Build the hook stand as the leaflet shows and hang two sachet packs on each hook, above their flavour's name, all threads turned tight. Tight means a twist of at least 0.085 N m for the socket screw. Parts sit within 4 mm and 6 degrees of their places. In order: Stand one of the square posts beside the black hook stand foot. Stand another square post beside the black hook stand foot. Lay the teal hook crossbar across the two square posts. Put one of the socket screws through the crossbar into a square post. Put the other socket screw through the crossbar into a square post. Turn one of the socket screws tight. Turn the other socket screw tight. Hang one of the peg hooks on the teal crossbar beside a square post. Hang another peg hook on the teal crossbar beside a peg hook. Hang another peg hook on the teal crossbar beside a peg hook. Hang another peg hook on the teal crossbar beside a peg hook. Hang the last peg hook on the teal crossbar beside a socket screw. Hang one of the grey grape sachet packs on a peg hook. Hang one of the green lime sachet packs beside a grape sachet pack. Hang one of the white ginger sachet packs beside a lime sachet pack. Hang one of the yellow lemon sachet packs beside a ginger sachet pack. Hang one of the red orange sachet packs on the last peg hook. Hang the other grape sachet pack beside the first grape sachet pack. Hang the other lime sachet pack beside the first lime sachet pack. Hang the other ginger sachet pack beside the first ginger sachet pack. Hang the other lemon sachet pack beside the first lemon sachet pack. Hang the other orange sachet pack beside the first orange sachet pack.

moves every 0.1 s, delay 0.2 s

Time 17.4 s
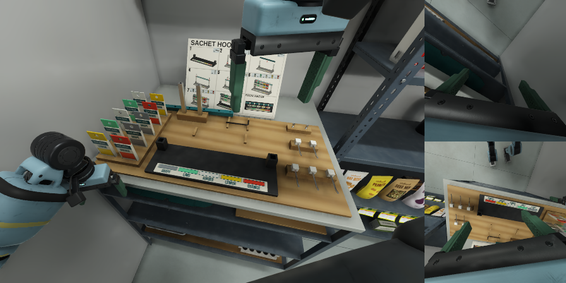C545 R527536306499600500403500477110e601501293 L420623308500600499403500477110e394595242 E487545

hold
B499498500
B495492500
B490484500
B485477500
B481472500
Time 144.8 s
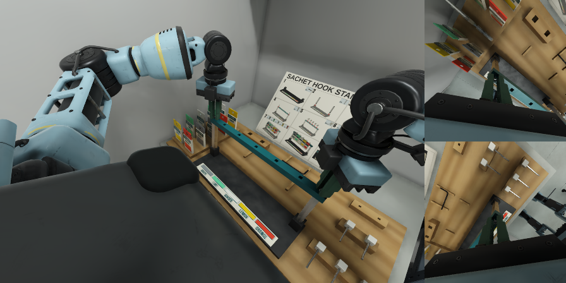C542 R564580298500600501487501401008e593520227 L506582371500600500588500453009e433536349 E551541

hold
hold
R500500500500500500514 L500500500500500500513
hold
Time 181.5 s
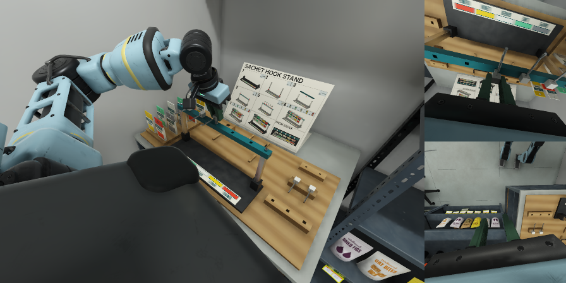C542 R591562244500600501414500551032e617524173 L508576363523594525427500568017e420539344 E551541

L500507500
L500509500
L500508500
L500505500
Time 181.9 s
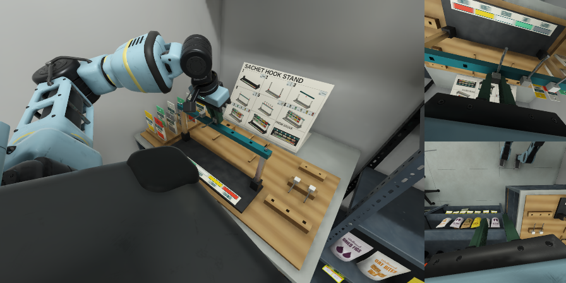C542 R591562244500600501414500551032e617524173 L508579363523594525427500568017e419540344 E551541

hold
L500501500
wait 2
L500501500500501500513
hold
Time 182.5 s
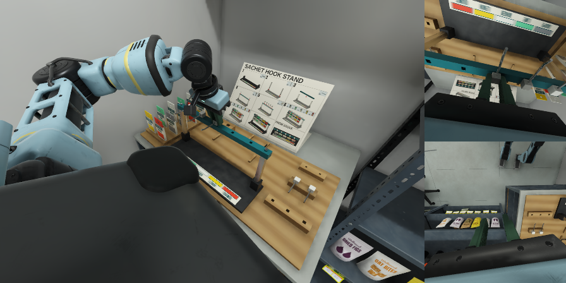C542 R591562244500600501414500551032e617524173 L508581363523594525427500568017e419541344 E551541

hold
hold
L501492498
L502477495
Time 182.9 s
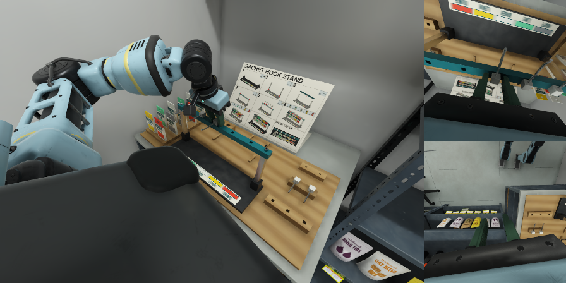C542 R591562244500600501414500551032e617524173 L508581363524594525428500569030e419541344 E551541

L510471487e513486506
L523479475e524480510
L533489467e535479511
L537497465e541480511
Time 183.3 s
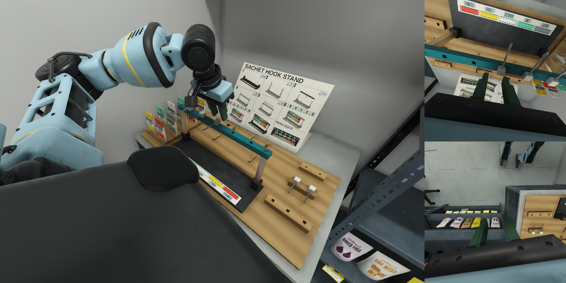C542 R591562244501600501414500551032e617525173 L511572359524594525428500569030e422538345 E551541

L539500465e544480509
L539500466e546480505
L538500466499500500500e546482504
L539500465e549483501
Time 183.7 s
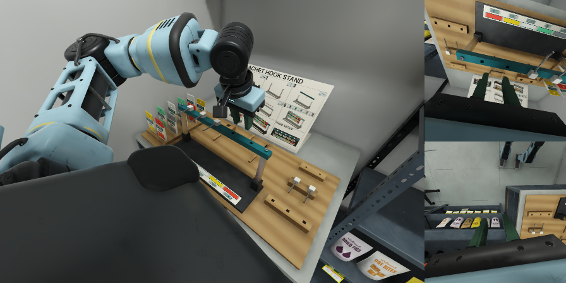C542 R591562244501600501414500551032e617524173 L528571344523594525427500569030e438530350 E551541

L540499465e551483497
L539502466e551486494
L539507470499500500503e550492492
L540515476498500501500e549497491
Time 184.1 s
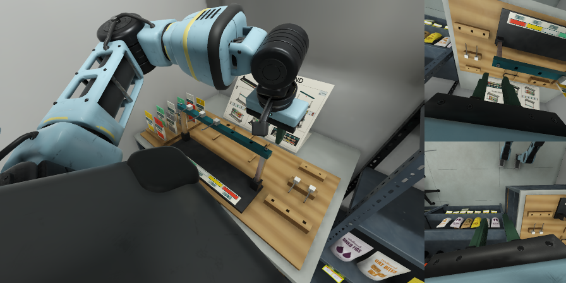C542 R591561244500600501414500551032e617524173 L544570329523594524427500569030e460521350 E551541

L537527486497500503500
L532536497495500504500
L526542506494500505500
L523544511494500505500
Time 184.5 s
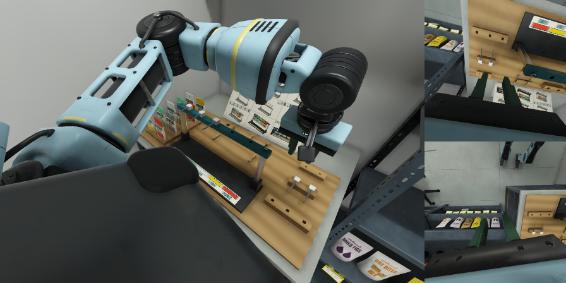C542 R590561243501600501414500551032e617524173 L560578320519596521427499568033e480519346 E551541

L521545514495500504500
L518546516496500503500e517524497
L516546517497500502500
L513546519
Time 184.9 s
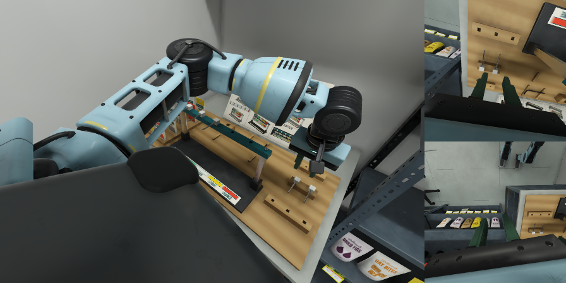C542 R590561243501600501414500551032e617524173 L570598325512598513427500568033e492531345 E551541

L508537517
L503517510
L500503503
hold
